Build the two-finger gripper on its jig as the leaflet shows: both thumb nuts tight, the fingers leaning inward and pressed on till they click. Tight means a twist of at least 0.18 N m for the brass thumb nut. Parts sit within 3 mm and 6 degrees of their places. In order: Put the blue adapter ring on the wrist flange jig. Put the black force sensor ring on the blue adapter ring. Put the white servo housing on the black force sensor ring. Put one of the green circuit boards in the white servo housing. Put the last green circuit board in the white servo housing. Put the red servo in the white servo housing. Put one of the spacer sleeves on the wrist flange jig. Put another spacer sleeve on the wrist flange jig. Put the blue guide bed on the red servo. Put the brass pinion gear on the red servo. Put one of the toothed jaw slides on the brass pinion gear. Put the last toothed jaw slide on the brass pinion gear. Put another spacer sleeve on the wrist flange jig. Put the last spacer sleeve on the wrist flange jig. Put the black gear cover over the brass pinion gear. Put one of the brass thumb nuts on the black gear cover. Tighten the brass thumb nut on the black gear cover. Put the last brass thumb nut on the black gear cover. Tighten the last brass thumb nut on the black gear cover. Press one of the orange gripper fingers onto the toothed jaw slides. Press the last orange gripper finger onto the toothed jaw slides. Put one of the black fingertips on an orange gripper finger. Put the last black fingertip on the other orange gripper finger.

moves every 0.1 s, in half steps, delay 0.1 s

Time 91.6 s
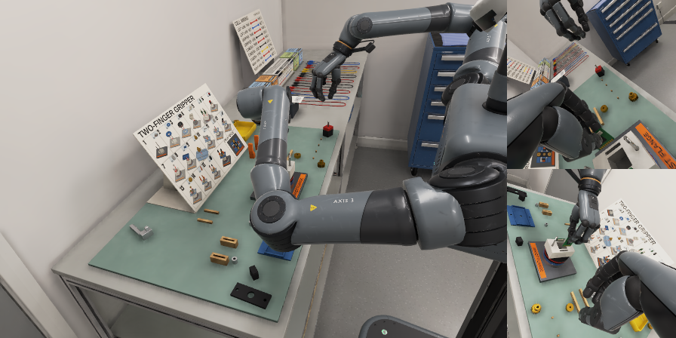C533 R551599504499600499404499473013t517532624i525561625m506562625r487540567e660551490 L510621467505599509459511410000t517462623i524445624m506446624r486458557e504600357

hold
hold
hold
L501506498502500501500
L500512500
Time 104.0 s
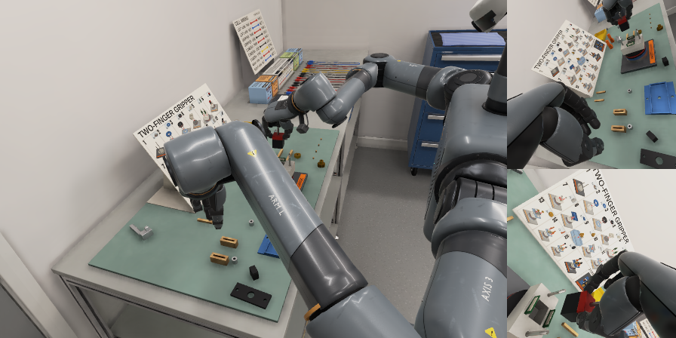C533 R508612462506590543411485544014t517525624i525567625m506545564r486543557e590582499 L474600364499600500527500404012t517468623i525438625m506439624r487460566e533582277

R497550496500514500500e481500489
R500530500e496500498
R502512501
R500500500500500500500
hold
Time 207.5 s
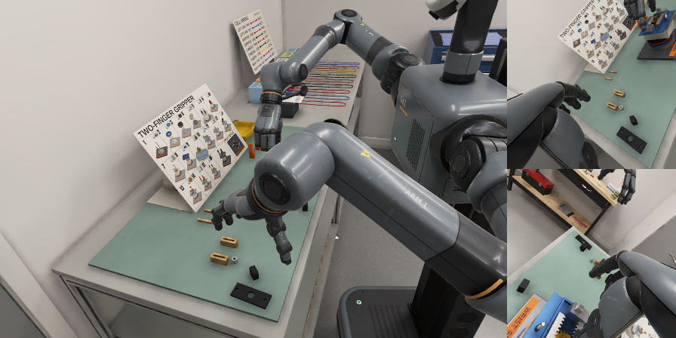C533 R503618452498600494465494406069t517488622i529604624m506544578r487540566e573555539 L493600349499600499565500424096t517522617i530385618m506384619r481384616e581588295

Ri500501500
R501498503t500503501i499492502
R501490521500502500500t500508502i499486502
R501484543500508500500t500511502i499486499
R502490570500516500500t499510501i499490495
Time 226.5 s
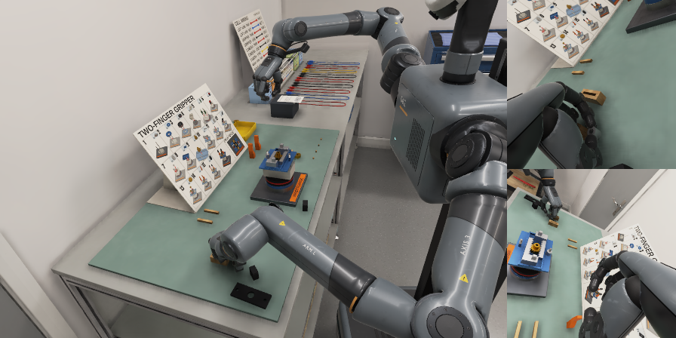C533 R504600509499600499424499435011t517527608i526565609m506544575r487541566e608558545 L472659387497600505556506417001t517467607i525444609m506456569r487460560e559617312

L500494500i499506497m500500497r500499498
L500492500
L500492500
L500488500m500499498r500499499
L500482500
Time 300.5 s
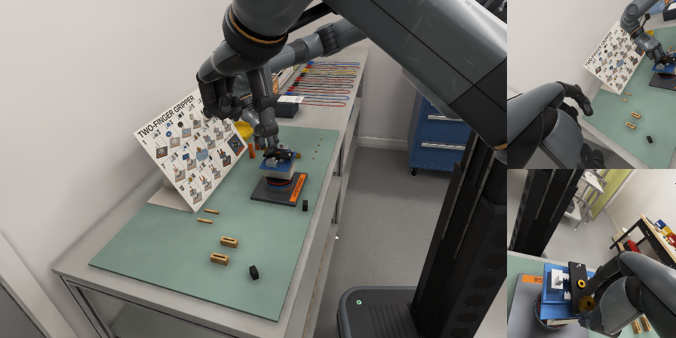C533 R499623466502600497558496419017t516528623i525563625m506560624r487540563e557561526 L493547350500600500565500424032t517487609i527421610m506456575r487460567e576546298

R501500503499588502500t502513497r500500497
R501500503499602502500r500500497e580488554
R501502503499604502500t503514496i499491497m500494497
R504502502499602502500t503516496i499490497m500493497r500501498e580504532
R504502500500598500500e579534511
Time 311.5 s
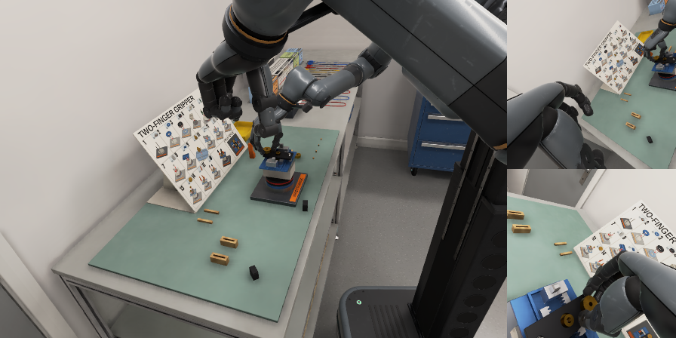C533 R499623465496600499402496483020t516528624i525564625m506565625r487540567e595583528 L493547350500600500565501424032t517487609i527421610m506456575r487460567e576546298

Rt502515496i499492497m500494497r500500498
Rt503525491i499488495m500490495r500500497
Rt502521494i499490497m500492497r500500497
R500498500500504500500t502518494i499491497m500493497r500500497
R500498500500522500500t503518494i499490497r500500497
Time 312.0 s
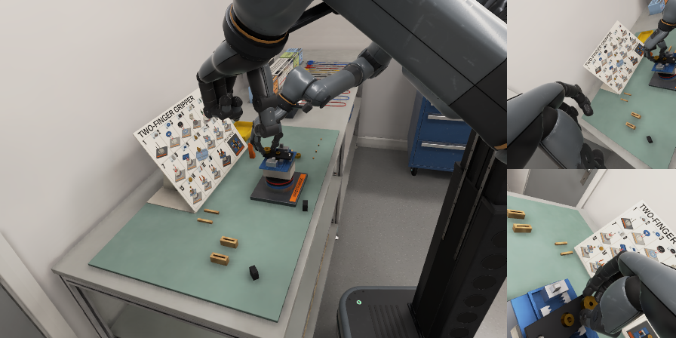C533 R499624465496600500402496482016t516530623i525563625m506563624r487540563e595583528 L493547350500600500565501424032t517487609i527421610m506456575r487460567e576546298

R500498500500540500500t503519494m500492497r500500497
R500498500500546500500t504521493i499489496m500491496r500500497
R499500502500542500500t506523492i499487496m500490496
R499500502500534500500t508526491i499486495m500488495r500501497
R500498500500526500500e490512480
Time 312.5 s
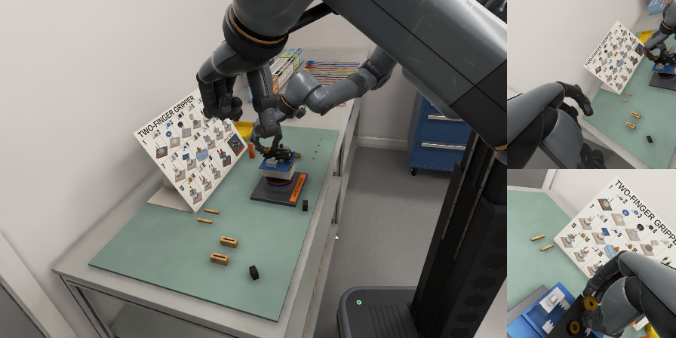C533 R499624465496600500401496516016t512530623i525562625m506564624r487541559e595590519 L493547349500600500565501424032t517487609i527421610m506456575r487460567e576546298

R500498500502514501500
Rt510526490r500501499
R501498503500502500500
hold
R501500503500504500500
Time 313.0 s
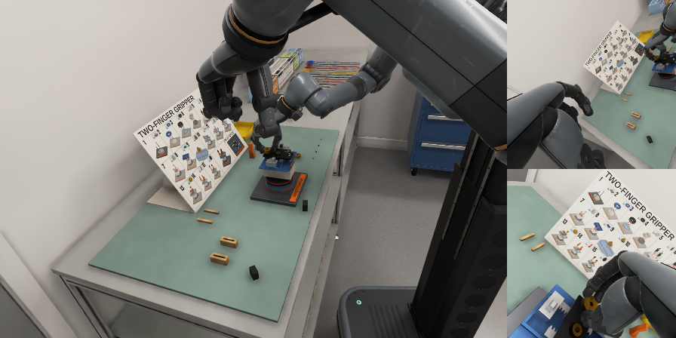C533 R499624465496600501403496525016t513530623i525562624m506564624r486542557e593592517 L493547349500600500565501424032t517487609i527421610m506456575r487460567e576546298

R501500503500514500500
R501498503500526500500
R500498504500528500500t504524491i499488496m500487494r500501500
R502500505500524500500
R502500505
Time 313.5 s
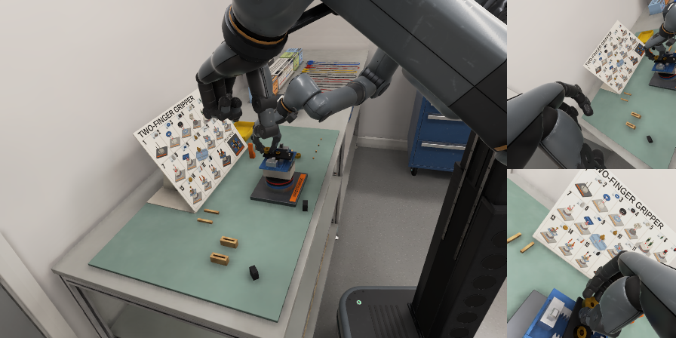C533 R499624464496600501409496541015t517531623i525560624m506565625r486543556e592594512 L493547349500600500565501424032t517487609i527421610m506456575r487460567e576546298

R502498505501506498500
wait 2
Rt504518494i499493497m500488495
Rt501506498i500498499m500496498
R504500506t500499500i500501500m500501500
Rt500499500i500501500m500501500
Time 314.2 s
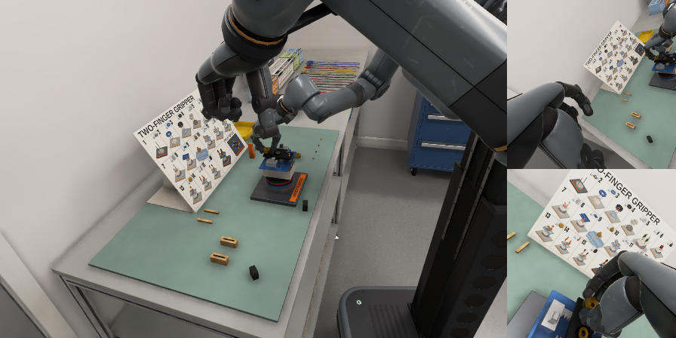C533 R498624464497600501410497544016t516531623i525560624m506566625r486543557e591595510 L493547349500600500565501424032t517487609i527421610m506456575r487460567e576546298

Rt500499500i500501500m500502500
R503500504t500499500i500502500m500502500
R501500503500500500500t500497500i500503500m500503500
R502500501t500497500m500501500
R502498501t500497500i500503500m500501500
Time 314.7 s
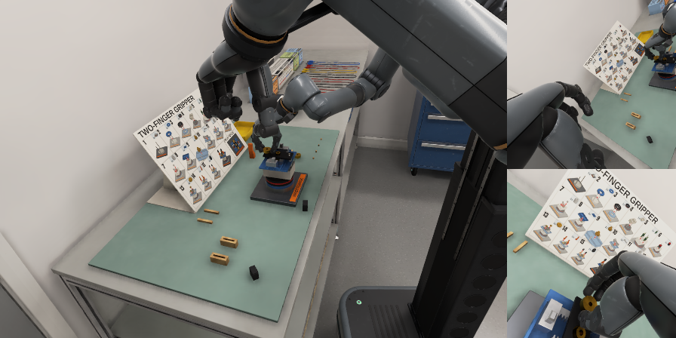C533 R499623465497600502411496545023t516527623i525564625m506569625r486543557e592595510 L493547350500600500565501424032t517487609i527421610m506456575r487460567e576546298

R502478501t501494500i501508500m500504500r500498504
R503460504500496500500r500499505
R511464523500478500500r500499505
R522478546500456500500r500499505
R531496560500444500500t500499501r500499505e570440594
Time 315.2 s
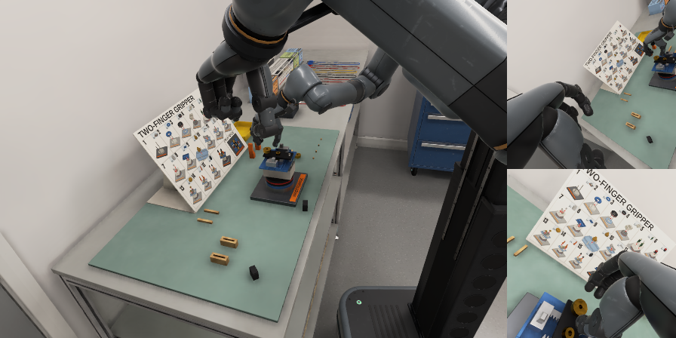C533 R500617468497600501406496534036t517521623i526573625m506573625r487542562e596591518 L493547349500600500565501424032t517487609i527421610m506456575r487460567e576546298

R533508565500438500500r500499504e576424595
R535516566500436500500e574412587
R533520560500436500500
R532522558498436499500
R532524558498436499500
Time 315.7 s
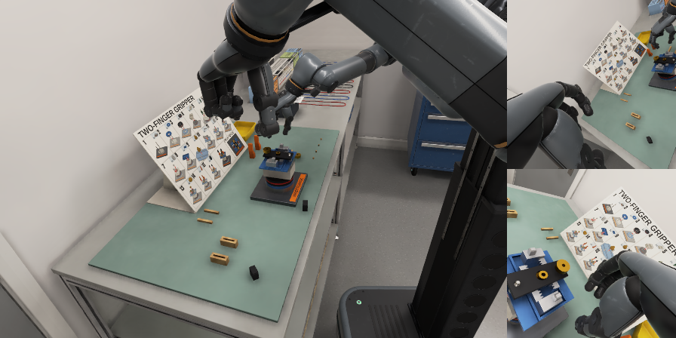C533 R509620484496600500402496482037t517520624i526573625m506573625r487540567e611573537 L493547350499600500565501424032t517487609i527421610m506456575r487460567e576546298

R530526557498440499500
R529526554498442499500
R527526551498446499500
R525528550500452500500
R525530545500452500500
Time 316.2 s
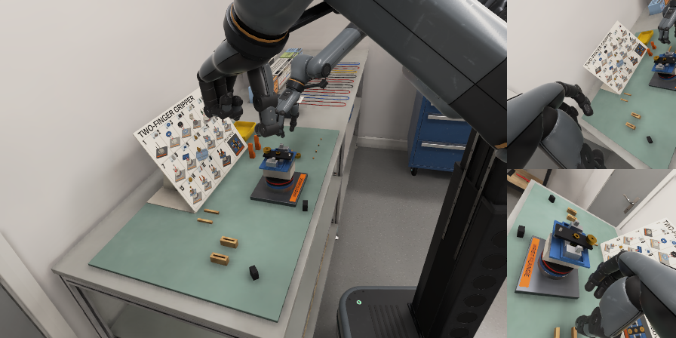C533 R517626499497600498427496432037t517520624i526573625m506573625r487540567e608539550 L493547350499600500565501424032t517487609i527421610m506456575r487460567e576546298

R528538538501444498500
R531546528499440497500
R528550516496440498500
R523550507498448499500
R518542500501462498500
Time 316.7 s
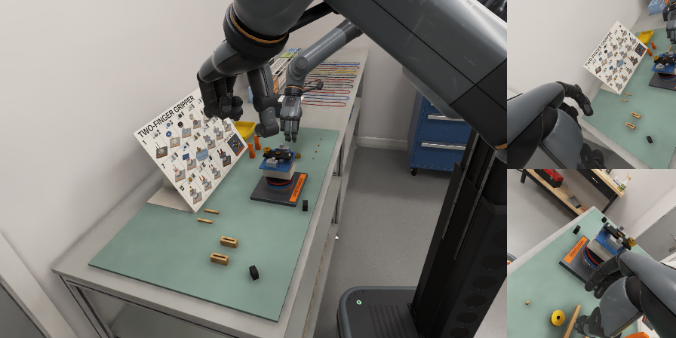C533 R525638508498600496475495403037t517520624i526573625m506573625r487540567e603549548 L493547350499600500565501424032t517487609i527421610m506456575r487460567e576546298

R512530499501476498500
R507516499
hold
hold
R500500500
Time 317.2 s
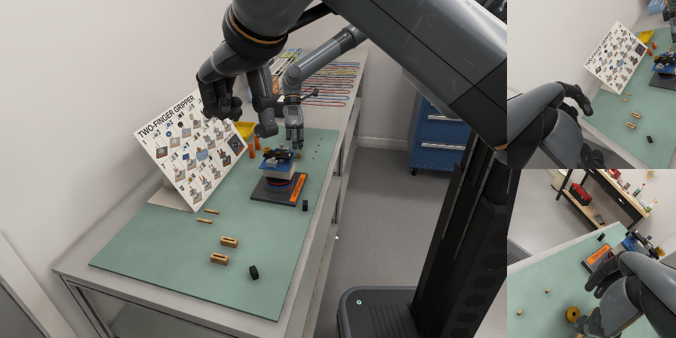C533 R527644507499600496490496401037t517520624i526573625m506573625r487540567e602553547 L493547350500600500565501424032t517487609i527421610m506456575r487460567e576546298

R500504500
R497518501
R497534501
R499542502
R502542501
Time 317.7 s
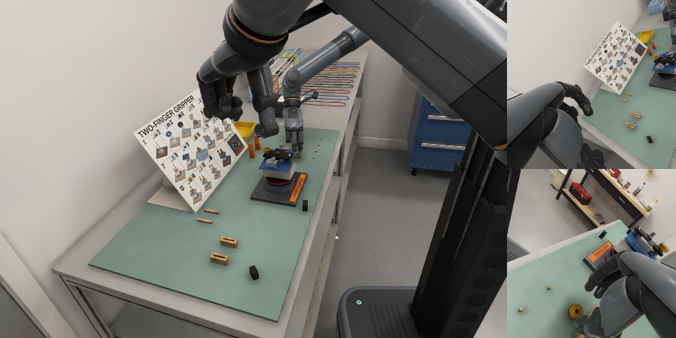C533 R527649508499600496490496401037t517520624i526573625m506573625r487540567e601558545 L493547350500600500565501424032t517487609i527421610m506456575r487460567e576546298

R502536501
R500528500
R500516500
hold
hold
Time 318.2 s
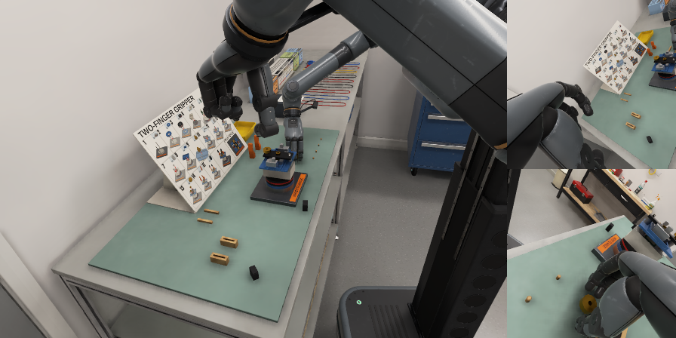C533 R526656508499600496490496401037t517520624i526573625m506573625r487540567e600562543 L493547350499600500565501424032t517487609i527421610m506456575r487460567e576546298

Rt500502500m500499500
Rt500506500i500495500m500495500
R500502500m500495500
Rt500506500i500495500m500495500
Rt500507499i500495500m500495500
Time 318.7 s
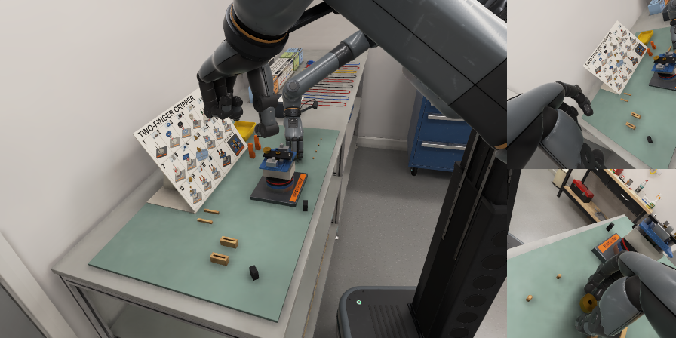C533 R526656508499600497490496401031t517522624i526569625m506569625r487540567e600562543 L493547350499600500565501424032t517487609i527421610m506456575r487460567e576546298

Rt500507499i500495500m500495500
Rt500507499i500495500m500495500
Rt500506500i500495500m500495500
Ri500499500m500494500
Rt500503499i500499499m500499499
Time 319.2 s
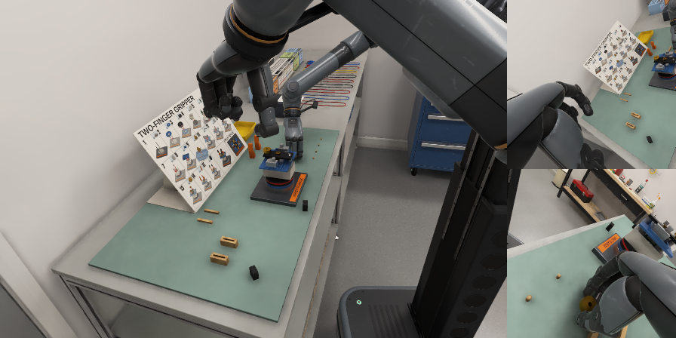C533 R526656508499600496490496401020t517526624i525563625m506562625r487540567e600562543 L493547350499600500565501424032t517487609i527421610m506456575r487460567e576546298

Rt501511497i500495499m500496498r500500498
Rt502519494i499491497m500493496r500500497
Rt502523493i499489497m500491496r500500497
R501494498t502521493r500500497
R501482498t502522493i499489496m500491496r500500497
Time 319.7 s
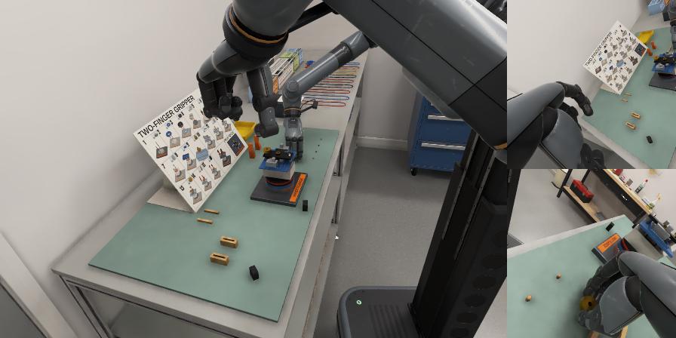C533 R526656508499600496490496401017t517528623i525562625m506560624r487540564e600562543 L493547350500600500565500424032t517487609i527421610m506456575r487460567e576546298

R500468500t502518495i499489497m500492497r500500497
R500460500t501514496i499491497m500493497r500500497
R500460500
R502466501t502515496r500501497
R500476500
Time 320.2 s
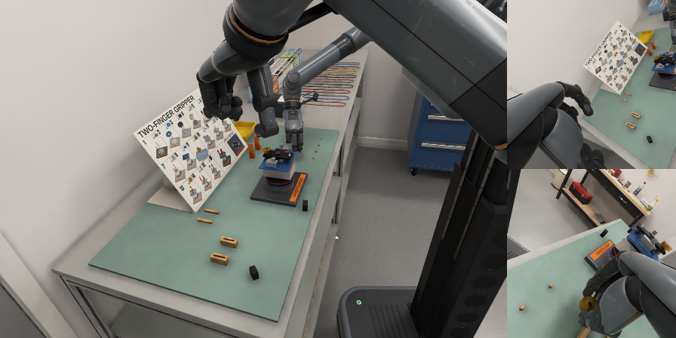C533 R526647508499600496490496401017t516528623i525562625m506560624r487540559e601557545 L493547350500600500565500424032t517487609i527421610m506456575r487460567e576546298

hold
R499498502m500494498r500501499
hold
hold
hold
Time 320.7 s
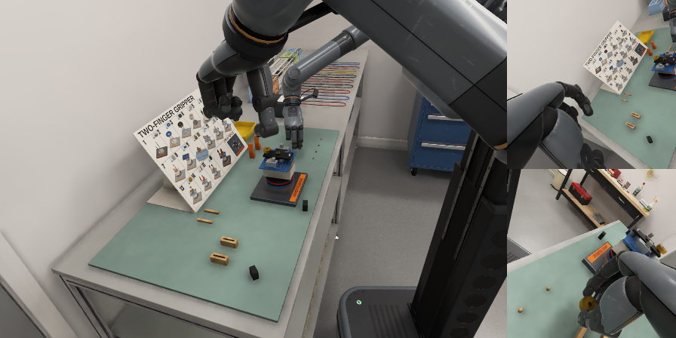C533 R527645508499600496490496401017t517528623i525562625m506560625r487542557e602555546 L493547350500600500565500424032t517487609i527421610m506456575r487460567e576546298

R506492483500492500500
R514484467500482500500
R519476456500472500500
R520474450501466498500
R523472444501460498500
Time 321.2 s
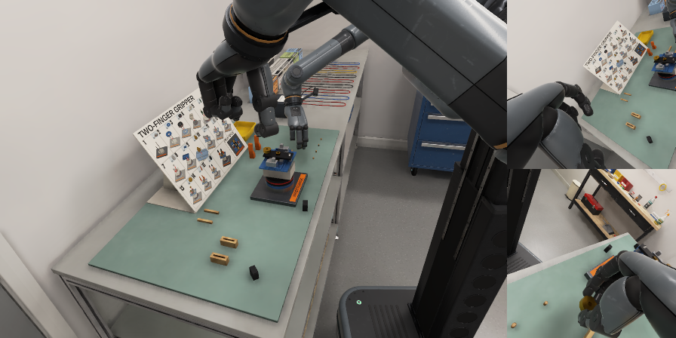C533 R530642501500600496506496400017t517528623i525562625m506560625r487542557e601554546 L493547350500600500565500424032t517487609i527421610m506456575r487460567e576546298

R522468440500458500500
R519468438498458499500
R515468436499458497500
R505464438501458498500t502516495m500493497r500501500e454514489
R497462438500458500500t502515496
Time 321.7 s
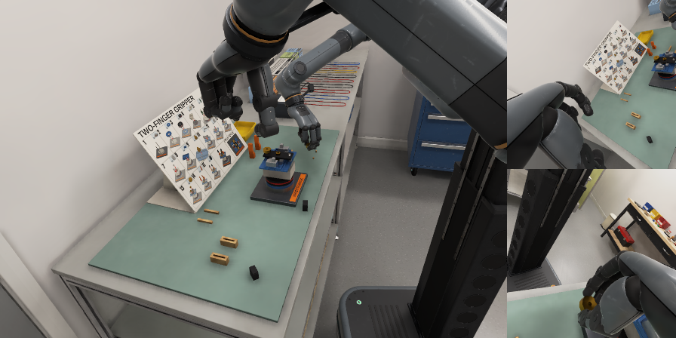C533 R535633484502600497544496410017t517528623i525562625m506560625r487542557e594556545 L493547350499600500565500424032t517487609i527421610m506456575r487460567e576546298

R484462441500458500500t502516495
R473462445499456497500t502518495i499490497m500492497
R464464451499456497500t503520494i499489496m500491496
R455466456501458498500t503521493i499488496
R450466460501458498500
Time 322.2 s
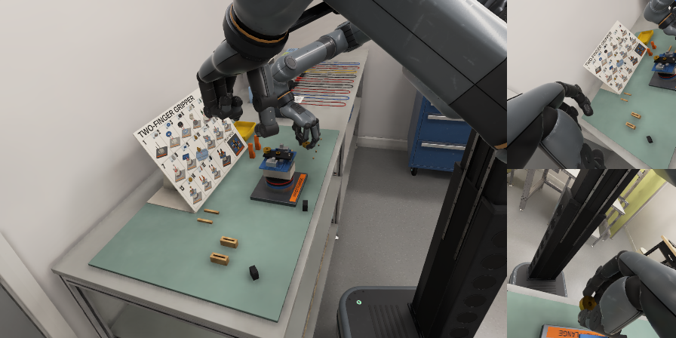C533 R529623469504600498577496436016t517528623i525562625m506560624r486543557e576562538 L493547350499600500565500424032t517487609i527421610m506456575r487460567e576546298

R449468462501460498500
R453476464500464500500e424488450
R459488469500468500500e431478455
R474508481502482501500e460488472
R488522492
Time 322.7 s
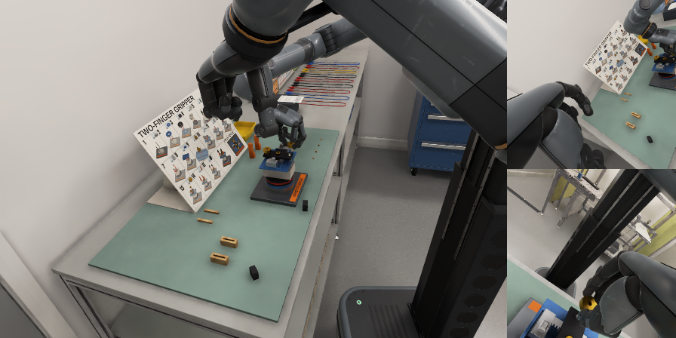C533 R516618459506600501594495466016t517529623i525562625m506560624r486543557e553561522 L493547349500600500565500424032t517487609i527421610m506456575r487460567e576546298

R498518499499500502500t502518495i499490497m500493497
Rt502514496i499491497m500494497
hold
hold
R497504501t501515496m500494498
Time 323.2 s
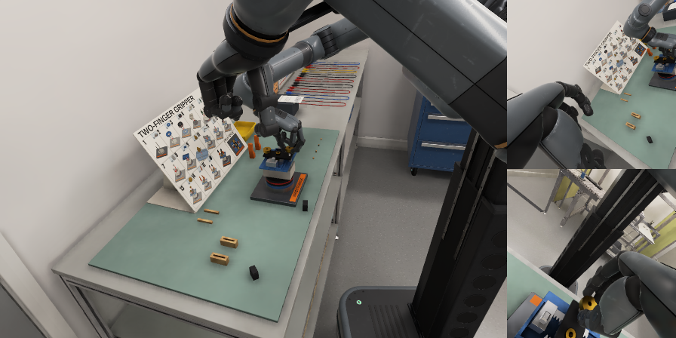C533 R516620459505600501594496466017t517528623i525562625m506560624r486543557e554562522 L493547350499600500565500424032t517487609i527421610m506456575r487460567e576546298

R496510503499500497500
R499510502
R499508502
R500506500
R500502500
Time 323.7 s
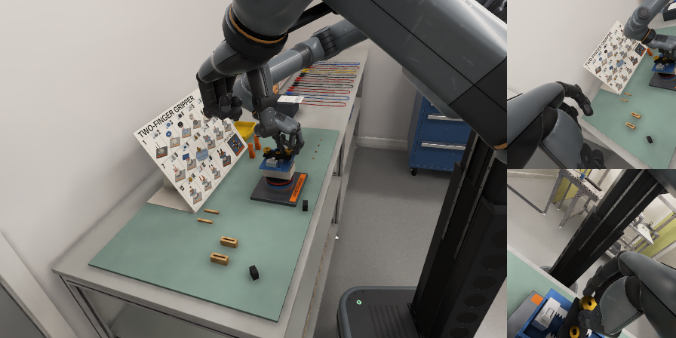C533 R516622459506600500594494466016t516529623i525563625m506560625r486543557e553563521 L493547350500600500565500424032t517487609i527421610m506456575r487460567e576546298

hold
hold
R498500499498524499500t502513497
R499500497498550499500
R501500498498576499500t502515496i499490497
R500500500500596500500t502516496
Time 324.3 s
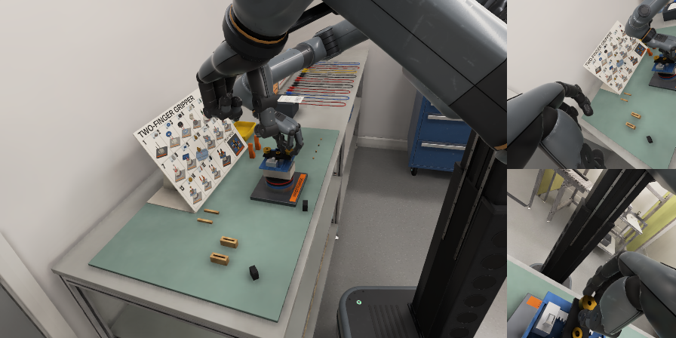C533 R516622459506600499586494449017t517528623i525563625m506560625r486543557e557564524 L493547350500600500565501424032t517487609i527421610m506456575r487460567e576546298

R500500500500604500500t502517495i499490497m500494497e586492561
R500500500499606502500
R500500500499608502500
R502502501499606502500
R502502501497598501500
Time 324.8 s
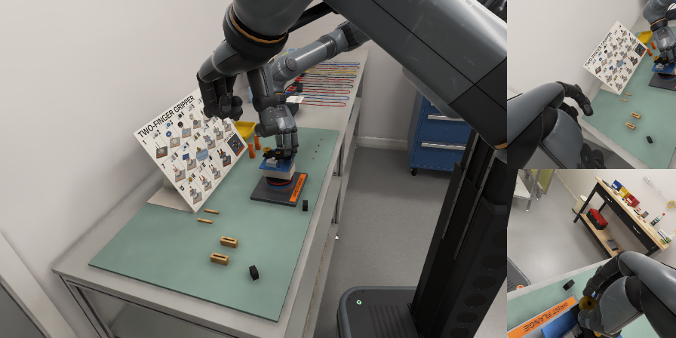C533 R516622459502600495506495400016t517528623i525563625m506560624r486543557e579562539 L493547350500600500565501424032t517487609i527421610m506456575r487460567e576546298

R501500498497592501500t503516496
R502500496499588502500e578550486
R502500496499588502500
R502500496499592502500
R502500496502600501500
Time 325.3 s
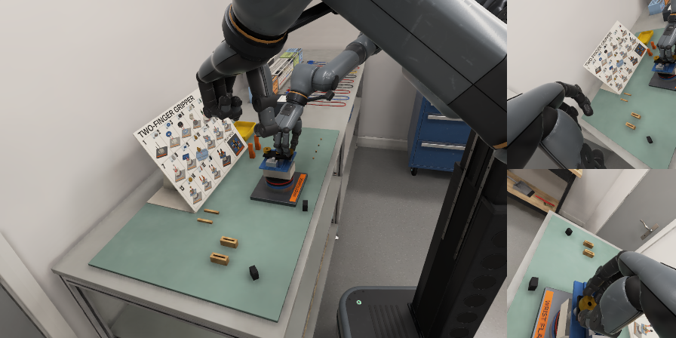C533 R516623459497600494427494431016t516528624i525562625m506560624r486543557e601569539 L493547350500600500565500424032t517487609i527421610m506456575r487460567e576546298

R502500496502604501500
R502500496502606501500
R502500496502610501500
R500500496502608501500e483564365
R500500496503600499500t502510497i499493498m500496498
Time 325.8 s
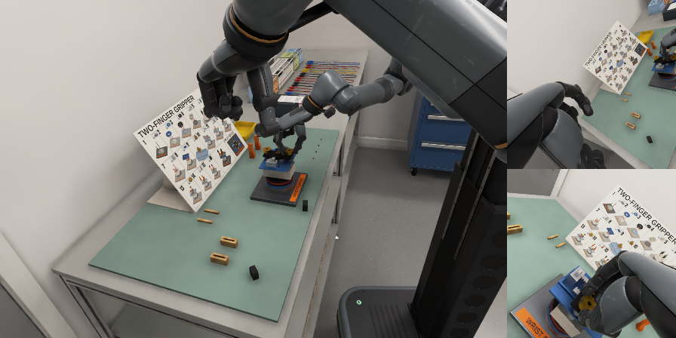C533 R516623459493600498403493522016t517528624i525563625m506560624r486543557e613596509 L493547350500600500565500424032t517487609i527421610m506456575r487460567e576546298

R500500496503580499500t500503500i500498500m500499500
R500500496503556499500t500499500i500501500m500501500
R502500496501528498500t500499500i500502500m500501500
R502500496t501498500i500502500m500502500
R501500498501502498500t501498500i500502500m500502500
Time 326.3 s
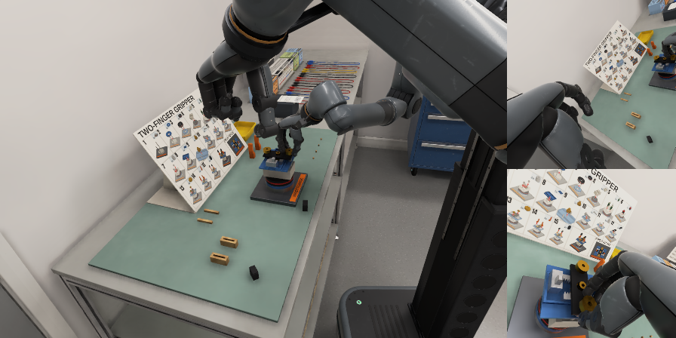C533 R516623459493600503435493576020t516526624i525564625m506562625r486543557e608603486 L493547349500600500565500424032t517487609i527421610m506456575r487460567e576546298

R501500498t501496500i500504500m500503500
Rt500498500m500503499
Rt500500499m500504500r500499503
R500500500500492500500t500501500m500503500r500499505
R500496500500472500500t500501500r500499505e508494539
